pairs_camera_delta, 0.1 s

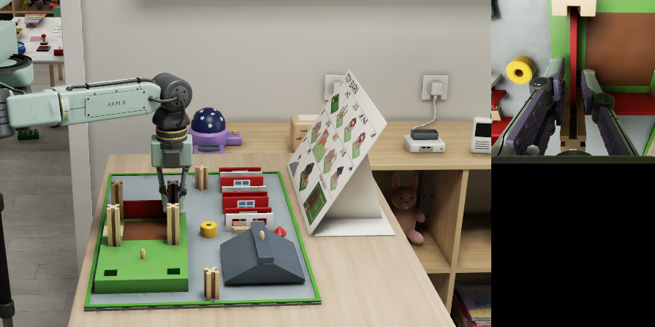R -153 85 1734, -1 93 37, -100 2 -8, 17. Base. Camera 815, 2 -93 -37

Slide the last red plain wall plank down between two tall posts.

position x=+2 y=-38 z=-13 rotation rx=+0.1 ry=-0.8 rz=-0.1 | base forward=+0 left=+0 turn_left=+0.0
